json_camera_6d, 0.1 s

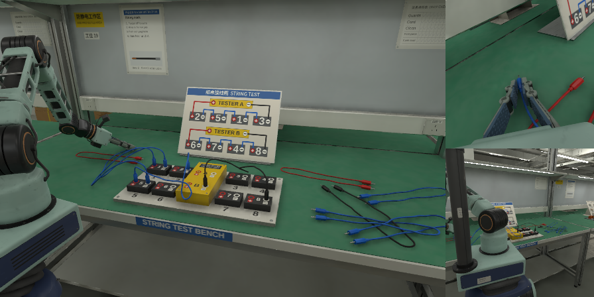R -430 -9 1330, 61 32 73, 68 27 -69, 12. Base. Camera 1357, -1 -93 -37
{"arm": {"position": [-0.430, -0.009, 1.330], "rotation": [0.414, -0.909, 0.051, 0.676, 0.270, -0.686], "gripper": 0.012}, "base": [0.000, 0.000, 0.000]}

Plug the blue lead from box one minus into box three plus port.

{"arm": {"position": [-0.429, -0.022, 1.324], "rotation": [0.415, -0.908, 0.052, 0.676, 0.269, -0.686], "gripper": 0.000}, "base": [0.000, 0.000, 0.000]}
